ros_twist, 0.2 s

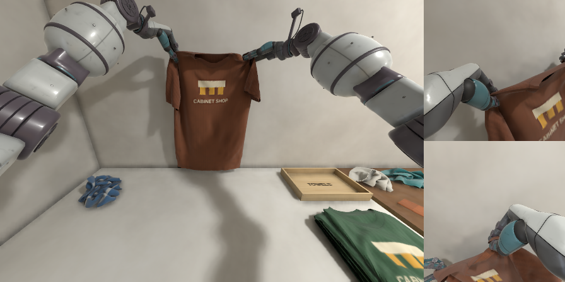R 1036 -164 650, 25 94 -25, 97 -24 7, 0, tips 20 46 153, 31 61 154, 5 59 153. L 1034 170 650, 47 -37 -80, -80 20 -57, 0, tips 21 -51 154, 31 -66 156, 6 -63 154. Base. Head 0 22. Camera 253 0 541, 93 0 -37, 0 -100 0

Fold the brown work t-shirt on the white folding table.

right_twist: {linear: {x: -0.004, y: 0.002, z: -0.007}, angular: {x: 0.00, y: 0.00, z: 0.00}}
right_gripper: {position: 0.000}
right_thumb: {thumb_x: 0.000, thumb_y: 0.000, thumb_z: 0.000}
right_index: {index_x: 0.000, index_y: 0.000, index_z: 0.000}
right_middle: {middle_x: 0.000, middle_y: 0.000, middle_z: 0.000}
left_twist: {linear: {x: -0.008, y: -0.001, z: -0.007}, angular: {x: 0.00, y: 0.00, z: 0.00}}
left_gripper: {position: 0.000}
left_thumb: {thumb_x: 0.000, thumb_y: 0.000, thumb_z: 0.000}
left_index: {index_x: 0.000, index_y: 0.000, index_z: 0.000}
left_middle: {middle_x: 0.000, middle_y: 0.000, middle_z: 0.000}
cmd_vel: {linear: {x: 0.000, y: 0.000}, angular: {z: 0.00}}
head: {pan: 0.00, tilt: 0.00}
